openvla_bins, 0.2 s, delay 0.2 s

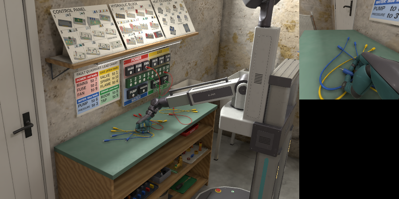R -46 234 2205, 8 99 -14, -99 6 -13, 0, tips 19 33 104, 19 58 104, 6 36 86, -8 31 78, -18 32 70. Base. Camera 1027, 2 -93 -37

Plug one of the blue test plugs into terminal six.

128 128 128 128 128 128 0 129 136 123 129 122 123 128 128 127 128 128 128 129 128 127 128 128 128
